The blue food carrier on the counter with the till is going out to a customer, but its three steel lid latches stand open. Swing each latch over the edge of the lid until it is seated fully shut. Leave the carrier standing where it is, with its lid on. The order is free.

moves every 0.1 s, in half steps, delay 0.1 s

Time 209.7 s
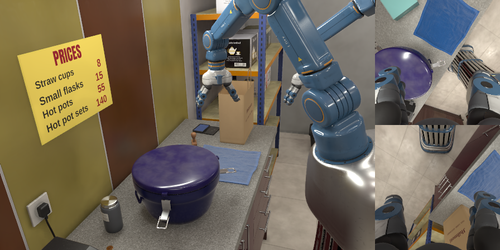C523 R615614569500600500401500484115t500428616i515570617m485570617e666517530 L523599538500600500599500516115t500572616i515429617m485429617e557506480

hold
R500506500 L500506500
R500520500e500518500 L500520500e500518500
R500536500e500536500 L499536498e500536500
R499544498e500544500 L499542498e500544500
R499538498e502540499 L500538500e499542498
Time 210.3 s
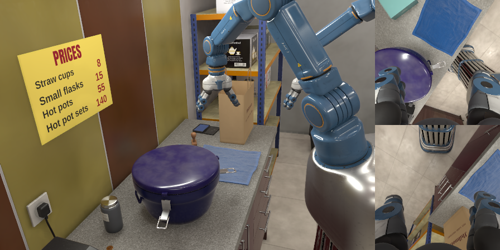C523 R615621570500600500401500484115t500428616i515570617m485570617e666524530 L523606538500600500599500516115t500572616i515429617m485429617e557513480

R501530498e503534497 L500530500e501536496
R502514499e501518498 L499514498e501520498
hold
hold
hold
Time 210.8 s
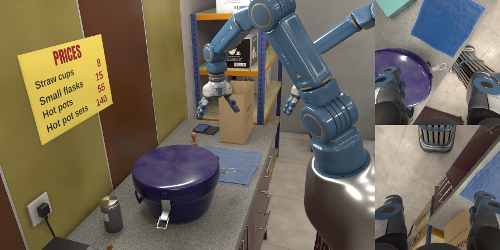C523 R615625569500600500401500484115t500428616i515570617m485570617e666528530 L523610538500600500599500516115t500572616i515429617m485429617e557517480

hold
R486500490499506504500t500501500i500498500m500498500 L492506502499500504500t500499500i500502500m500502500
R473500479499512511500t500507500i500492500m500492500 L482510503496500507500t500492500i500508500m500508500
R458500471500516515500t500512500i500488500m500488500 L475514506495500512500t500488500i500512500m500512500
R447500464500520519500t500511499i500489499m500489499 L467518508494502514500t500489500i500511500m500511500
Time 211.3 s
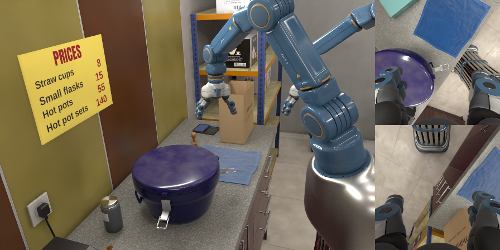C523 R609625566493600500401493492106t500434617i515563618m485563618e665528529 L519612539495600498599506516106t500565617i515437618m485437618e557519483

R441502457496524522500t500510499i500490499m500490499 L461520510493502517500t500490499i500510499m500510499
R436500455495526525500t500511499i500489499m500489499 L459522508494502521500t500498500i500501500m500501500
R433500453495526525500t500512500i500488500m500488500 L457524509494502521500t500490501i500508501m500508501
R433500452493526525500t500512500i500488500m500488500 L455524512492500521500t500497500i500503500m500503500
R431502452491526526500t500512500i500488500m500488500 L457524509491500519500t500493500i500506500m500506500
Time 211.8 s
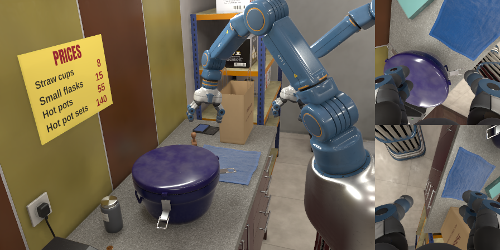C523 R591626553471596500406472517074t500451616i515547617m485547617e662526526 L508618542477597491596525513085t500554617i515447618m485447618e556523493

R431502452491524526500t500512500i500488500m500488500 L457524511491502519500t500501499i500500499m500500499
R433502452489524524500t500503500i500498500m500498500 L457524511492502521500t500496500i500503500m500503500
R433500453487524525500t500510498i500492499m500492499 L457522509492502521500t500502500i500499500m500499500
R433502452487524525500t500504500i500496500m500496500 L457522509493502519500
R433502452487522525500t500507499i500494499m500494499 L457524509493502519500
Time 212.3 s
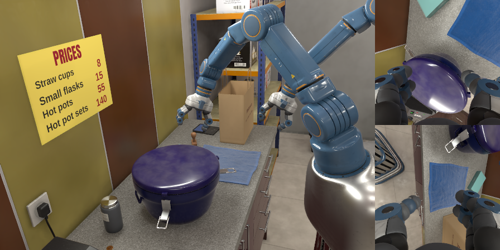C523 R573626540449586499422454542051t500463615i515537617m485537617e655528524 L496625545459590484590543509082t500553616i515448618m485448618e555530504

R431500452485522526500t500513496i500489497m500489497 L457524509492500521500
R433502453485522526500t500502500i500498500m500498500 L457524509492500521500
R433502453482520524500t500496501i500502501m500502501 L457524509491502519500
R433502452482520524500 L457524509491502519500
R431502452480520525500 L456524507492502521500
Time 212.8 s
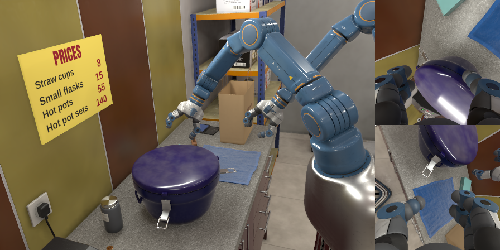C523 R554627527431572499444447564045t500465615i515533617m485533617e647534526 L484632548443579477580559504084t500554616i515448618m485448618e556541516

R433502452480518525500 L456524507492502521500
R433502453480516525500 L456524507491502519500
R433504453478516525500 L457524505491500519500
R432504454477516526500 L457524503491500519500
R431504452477514526500 L457524503491502519500
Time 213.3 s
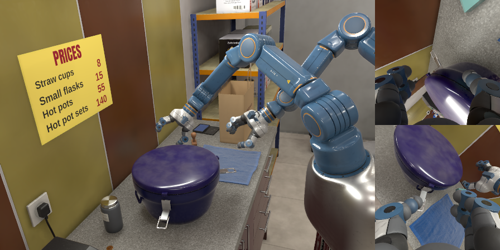C523 R534628514416554499469452582049t500463616i515535617m485535617e636548531 L471639549429564471568574498084t500554616i515448618m485448618e556555526

R433506452477512526500 L456524501491502519500
R433508452477512526500 L457522496491502519500
R433510452477510526500 L457522496489502520500
R432512450477508526500 L457524496489500520500
R433516453476508524500 L456524494491500519500
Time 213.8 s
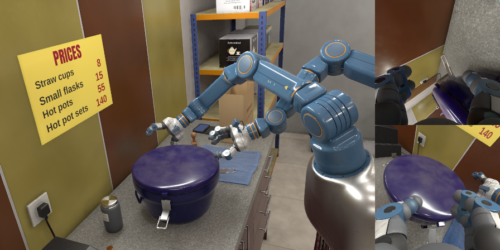C523 R514631499405530499490469595049t500463616i515535617m485535617e624572533 L458646549418546466551585489084t500554616i515448618m485448618e554573532

R438518456476506524500 L456524494491502519500
R448520461481504520500 L458524494489502520500
R462522470486502515500 L458524494489502520500
R478522484492500509500 L458522494491500517500
R494520494 L463520495493500517500
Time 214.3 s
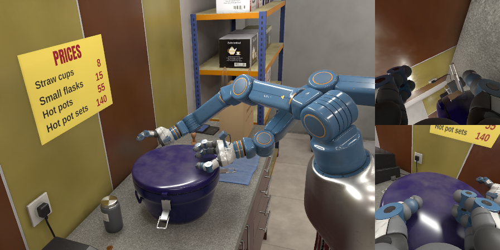C523 R503637492401517499496482598049t500463616i515535617m485535617e617593527 L446653547411527463536591481084t500554616i515448618m485448618e549594530

R502516499 L469516495492502515500
R502514499 L476514497493502512500
L487508498
R501508498502500499500
hold
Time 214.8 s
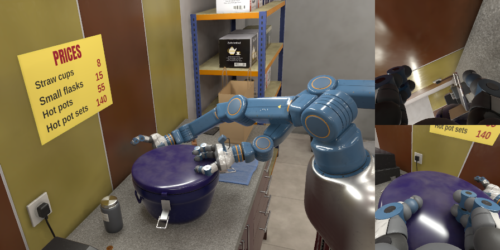C523 R503638492401516500497483598049t500464616i515535617m486535617e616595527 L442656547409519463529593477084t500554616i515448618m485448618e545607525

hold
hold
Rt500499501m498500500
hold
hold
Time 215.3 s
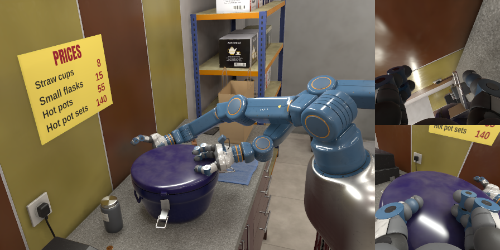C523 R503638493401516500497483598048t500465616i515535617m485536617e616595527 L442656547409519463529593477084t500554616i515448618m485448618e545607525

hold
Rt500498500
hold
Rt500497500m498499500
hold
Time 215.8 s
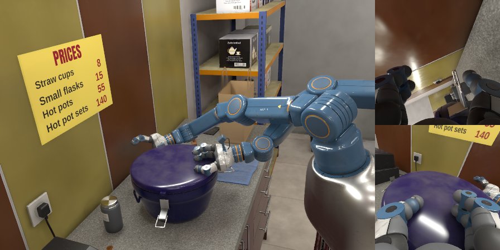C523 R503638493401516500497483598048t500465616i515535617m485536618e616595527 L442656547409519463529593477084t500554616i515448618m485448618e545607525

hold
Rt500497500m497499500
hold
Rt500497500
hold
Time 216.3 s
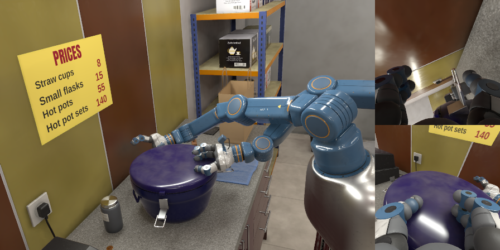C523 R503638493401516500497482598049t500463616i515535617m485536618e616595527 L442655547409519463529593477084t500554616i515448618m485448618e545607525

Rm498498499
hold
hold
Rm498498499
hold
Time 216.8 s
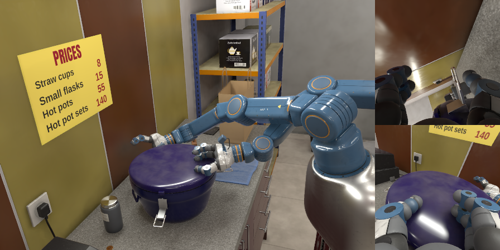C523 R503638493401515500497482598049t500463616i515535617m485535617e616595527 L442656547409519463529593477084t500554616i515448618m485448618e545607525

hold
hold
hold
hold
hold
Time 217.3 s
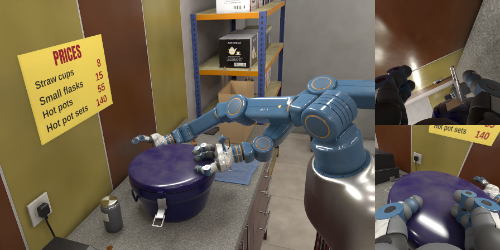C523 R503638493401515500497482598049t500463616i515535617m485535617e616595527 L442656547409519463529593477084t500554616i515448618m485448618e545607525

Rm497498500
hold
hold
hold
Rt500498499
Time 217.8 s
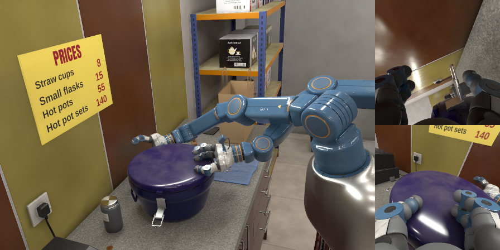C523 R503638493401515500497482598049t500463616i515535617m485535617e616595527 L442656547409519463529593477084t500554616i515448618m485448618e545607525

hold
hold
Rt500498500
hold
hold
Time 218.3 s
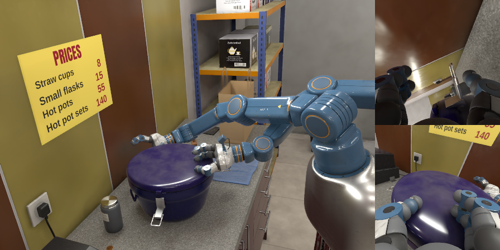C523 R503638492401515500497482598049t500463615i515535617m485535617e616595527 L442655547409519463529593477084t500554616i515448618m485448618e545607525

Rt500499501
Rm498499500
Rt500499501
hold
hold
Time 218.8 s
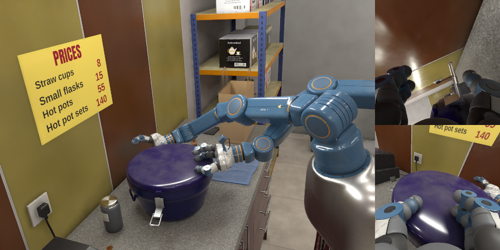C523 R503638492401515500497482598049t500463616i515535617m485535618e616595527 L442655547409519463529593477084t500554616i515448618m485448618e545607525

hold
hold
hold
hold
hold
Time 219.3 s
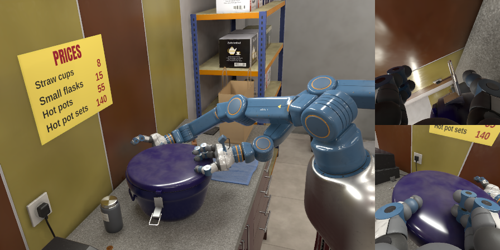C523 R503638492401515500497482598049t500463616i515535617m485535618e616595527 L442655547409519463529593477084t500554616i515448618m485448618e545607525

hold
Rm497498499
hold
hold
hold
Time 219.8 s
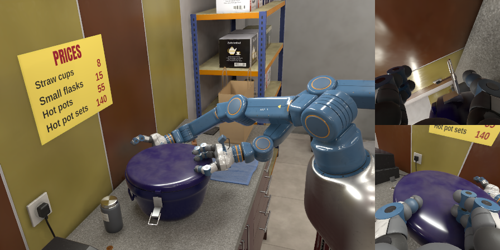C523 R503638493401515500497482598049t500463616i515535617m485535617e616595527 L442656547409519463529593477084t500554616i515448618m485448618e545607525

hold
hold
hold
R505500494
R505492494e504500505
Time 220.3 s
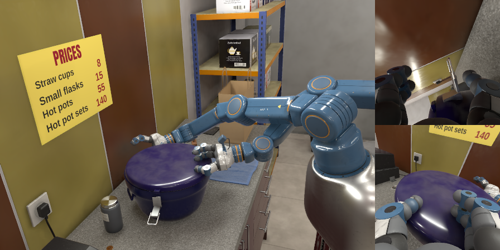C523 R503638492401516500497482598049t500463616i515535617m484535617e616595527 L442656547409519463529593477084t500554616i515448618m485448618e545607525

R503492497e504504505
Rt500500501m499499500
Rt500501500m502501501
hold
L502496499500498500500
R505496494 L506482500498492501500
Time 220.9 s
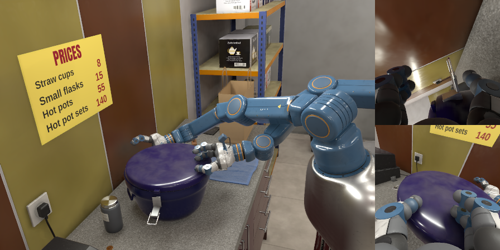C523 R503637492401516499496482598049t500463616i515535617m484535618e617595528 L442655547409519463529593477084t500554616i515448618m485448618e545607525

R509494489504498499500 L513466500498484499500
R516494483508498500500 L522454495498478499500
R520496477511496501500 L528450487496476499500
R523500474515494502500 L523464485498482499500
R525502473519494500500 L512482484498490501500
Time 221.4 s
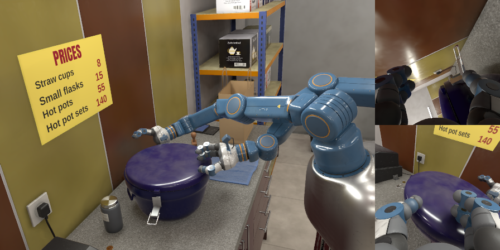C523 R507636488401516498494475597049t500463616i515535617m484535618e617592528 L447645546417519448534592480084t500554616i515448618m485448618e544603526

R527504471521494500500 L513494488
R525506472525492499500 L517498493e512466513
R523508474525492501500 L523498493
R523510474525492501500 L529498493t500501499
R521508479525492501500 L533498490t500502499
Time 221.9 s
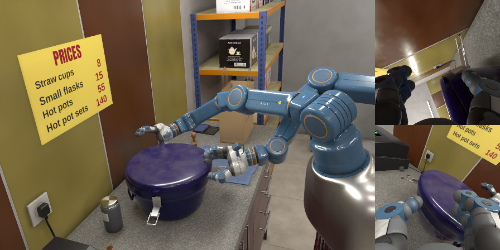C523 R514638481402517495488455588049t500463616i515535617m484535618e616587527 L451644544418518446533592481083t500553617i515448618m485448618e548595530

R518508482523492499500 L534498488
R512506484521494500500 L534498488497498497500t500503499
R510506486519494500500 L531498486
R507504489515496500500 L529498487t500503499
R506504494510498499500 L527498485t500503500
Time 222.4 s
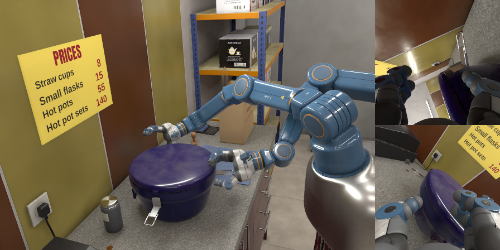C523 R517640477402518492482438576049t500463616i515535617m484535618e614583524 L459644544418519446533593482083t500553616i515448618m485448618e554588534

R503500497506498500500 L525498486t500503500
R501498498 L520498490t500504500
L508496500
R501500498 L499496509
L497498509
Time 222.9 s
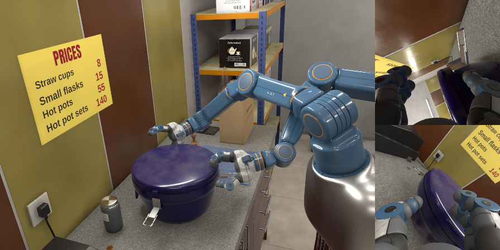C523 R518641477402518492481435574049t500463616i515535617m484535618e614582524 L463643544418519446534592481086t500556616i515448618m485448618e556587535

Lt500499500
Lt500498500
L500498500
hold
hold
R508490512496498499500 L498500501508500498500t500494501i500505500m500505500
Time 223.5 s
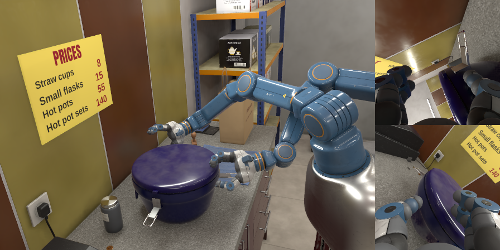C523 R518641477402519492481435574049t500463616i515535617m484535618e614582524 L462643545418519446534592480085t500555616i515448618m485448618e555588534

R515480529491494497500 L494500502513500494500t500488501i500510500m500510500
R518468545484492495500 L490500501519500492500t500488500i500511500m500511500
R514462554479492494500 L489504499524498490500t500489500i500511500m500511500
R490462557476492491500 L487504500529498487500t500492500
R463466555475494487500 L484504501533498486500t500494499i500505499m500505499
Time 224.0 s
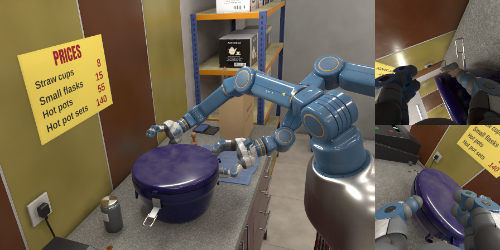C523 R520632489404522482473449582049t500463616i515535617m484535618e625578536 L460644545421536450542591499059t500542616i515460618m485460618e552581532

R436478545476498484500 L483504499533496486500t500498500
R418490531480500483500 L483504499531494486500t500496499i500503499m500503499
R410500521482502482500 L484504501533494484500t500489497i500509498m500509498
R409506517483504484500 L483504499533494484500t500498500i500501500m500501500
R412510514483504486500 L485502498531492484500t500493498i500506499m500506499
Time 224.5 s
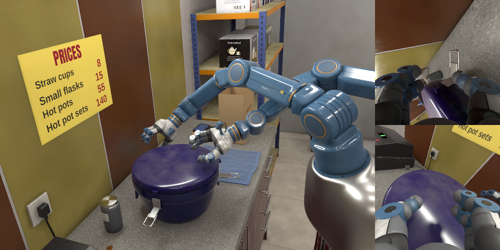C523 R498630498408533477467471590049t500463616i515535617m484535618e617584528 L455645545430560462553580528045t500533615i515466616m485466616e545572525

R418514513486504488500 L485502500531492484500t500503501i500499501m500499501
R430518511490504488500 L484504501531492484500t500503501
R447522506493504492500 L483504499530492482500
R473522502 L485502498528490483500
R494518500 L485502500527490485500
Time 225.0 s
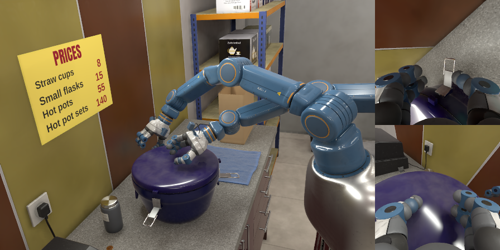C523 R482636501411539476468482593049t500463616i515535617m484535618e606596510 L450647545445581478561557556048t500536616i515466617m485466617e536568516

R500510500500500500500 L488502502521492487500
R500506500 L492500500515494489500
L496500499510498493500
R499502498
L500500500500500500500
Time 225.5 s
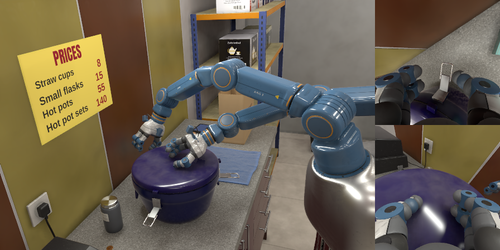C523 R482637501411539476467483593049t500463616i515535617m484535618e605598508 L448647545452586485562546563048t500536616i515465617m485465617e532569511

hold
hold
hold
hold
R502502499 L503508497499500498500
R500506500 L503520497501500496500
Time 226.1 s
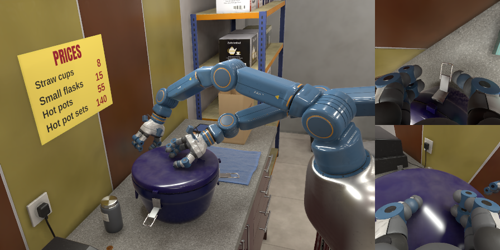C523 R482637501411539476467483593049t500463616i515535617m484535618e605598508 L448647546452586485562546563048t500536616i515465617m485465617e532570512

L501548496
L496570493t500497500i500502500m500502500
L484572490t500492500i500508500m500508500
Rm499500499 L476558491t500488500i500512500m500512500
L478544490t500488500i500512500m500512500
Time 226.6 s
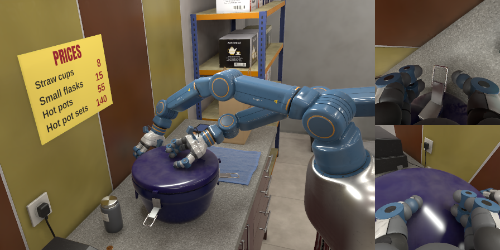C523 R482637501411538476468483593049t500463616i515535617m485535618e605599508 L446662544453587485563545563041t500532616i515469617m485469617e529584511

L483534493t500488500i500512500m500512500
R499504498 L488522495t500490500i500510500m500510500
L493514498t500494497i500505498m500505498
R501506498 L495508497t500498500i500503500m500503500
L496506499t500498499i500502499m500502499
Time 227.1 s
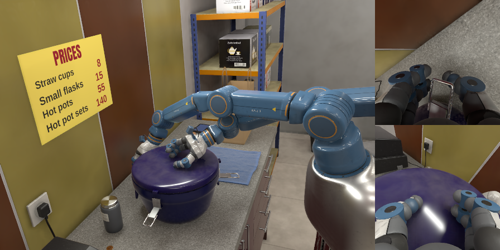C523 R482638501411538476468483593049t500464616i515535617m485536617e605599508 L443669542453587485563545563013t500518615i515482617m485482617e527593510

R499508498 Lt500492496i500507497m500507497
L498498501t500499500i500502500m500502500
R499514498t500499500m498499501 L498494501t500499499i500502499m500502499
R501518498 L499488502t500494497i500506497m500506497
R501524498 L499480502501502498500t500502501i500499500m500499500
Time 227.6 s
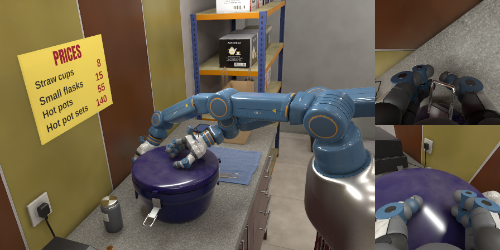C523 R482638501411538476468483593049t500464616i515535617m486536617e605600508 L443669542453587485563545563007t500515614i515486616m485486616e527593510

R501528496 L499472502501504498500t500496498i500504498m500504498
R501528496 L499468502501506496500t500492495i500507496m500507496
Rt500498500m496499500 L499466502500506494500t500489492i500510494m500510494
L500464500501508489500t500492494i500507496m500507496
Rm495498499 L504464499503510489500t500496497
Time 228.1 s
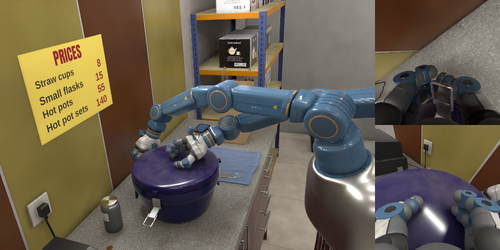C523 R482638501410537476469484594048t500464615i515535617m487536618e605600508 L443660543456589488568542560000t500507609i515493612m485493612e526584508

Rt500497501 L508468493501510489500t500500501i500500501m500500501
Rm494498499 L514472490500512487500t500506505i500494504m500495504
L517476486502512485500t500510507i500491505m500491505
L516482483502510487500t500510506m500491505
Rm493498499 L516488483500510487500i500494503m500492503
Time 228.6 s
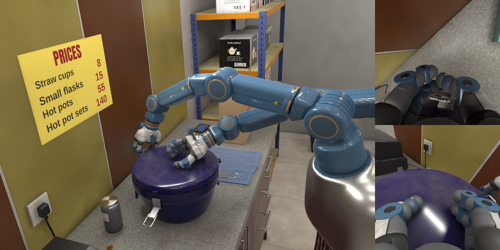C523 R482638501410536476468484594048t500464615i515535617m487536617e605601508 L447651540466594494579532553004t500514614i515487616m485487616e525572503

Rm493498500 L516490485498510488500m500494502
Rt500496502m492497500 L514494485498510488500m500498501
L512498486500508487500m500501499
L511498488501508489500m500502499
Rm491498499 L509500489500506494500
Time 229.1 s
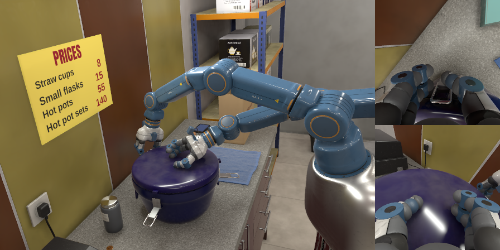C523 R482638501410536476468484594048t500464616i515535617m487535618e605600508 L452649536476597496586523545011t500517616i515484617m485483618e524566498

Rm491498499 L507500489e493488485
Rt500496501 L506502486499500496500e498490486
L505504484m498504499e501490491
R500526494m490499499 L504504484m498505498
R500512494505500496500 L489500499
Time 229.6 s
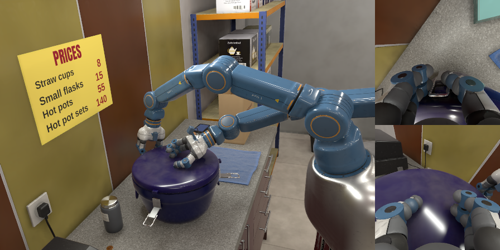C523 R482638501410537475468484593049t500463616i515535617m486534617e605600508 L453648535477597498587521544012t500518616i515484617m486481619e524564496

R499498496 L477496513m497506497
R497496497m490500499 L480496517
Rt500500499 Lm500501500
Rt500502499 Lm501499501
Rt500503499m494501500
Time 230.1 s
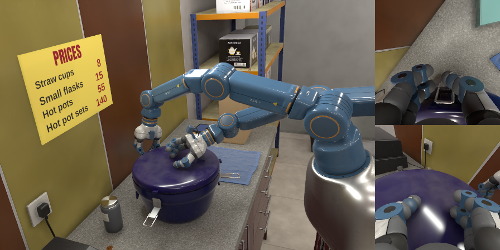C523 R482637501411538476468483593051t500461617i515535617m482534617e605598508 L450648538478598497587521544010t500518616i515484617m484486617e523570499

L498498499t500502499i500497500m501496500
R500502500 L491492499502494501500t500508500i500491500m500491500
L484486496504486501500t500513500i500486500m500486500
Rm496502501 L479478494504480501500t500516500i500483500m500483500
L479472492506474500500
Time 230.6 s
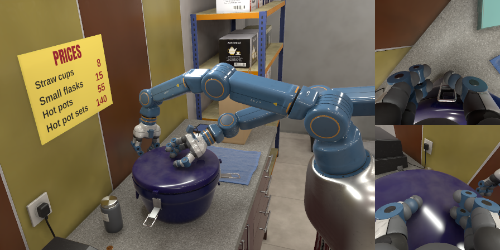C523 R482636501411538476468482593048t500463616i515535617m481534617e605598508 L448645537478597497584521551027t500526616i515476617m485477617e522572499

L482468489508470500500
Rm497502501 L487468485508466500500t500504500
L495468483508464498500
Rm498502500 L502470479508466498500
L508474477508466498500
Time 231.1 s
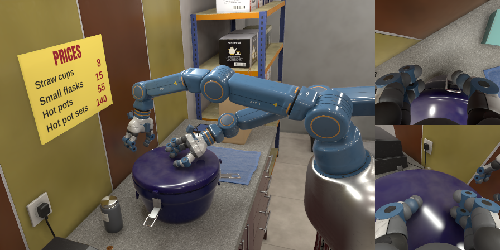C523 R482636501411538476468482593049t500463616i515535617m481535618e605598508 L444637533479598498564515575047t500536616i515466617m485466617e522570496

R502502499m499502500 L511476474507466496500
Rm499502500 L514480471507466496500
Rm500501500 L515484466505464496500
Rm500501500 L516488464505464496500
Rm501501500 L516490462507466496500
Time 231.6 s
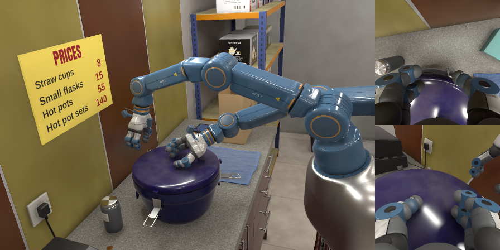C523 R482637501411538476468483593050t500463616i515535617m482536618e605598509 L448631524484599498533508594048t500536616i515465617m485466617e524558491

Rm501500500 L515492460507466496500
Rm502500500 L514492456505466496500
Rm502499500 L515494454503464495500
L514494450505464494500
L511494448505466496500
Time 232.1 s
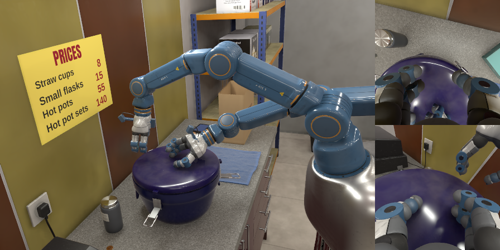C523 R482637501411539476468483593050t500463616i515535617m484536618e605598509 L452629514488599498503502600048t500536616i515465617m485466617e526549485

L510494445503466497500
L510496443503464497500
L508496439503464497500
L507496435503466497500e502482466
L508496431503466495500
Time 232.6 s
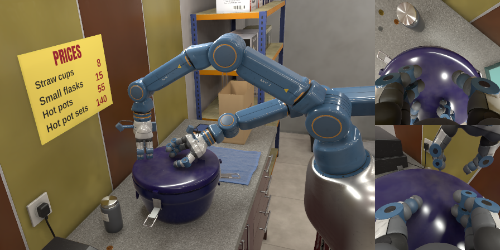C523 R482637501411538476468483593049t500463616i515535617m485536618e605598509 L454628498491600498470499595048t500536616i515465617m485466617e528543478

L508496431503466495500
L507500429503464497500
L507502427503464497500
L508506422501466496500
L510512422501466496500
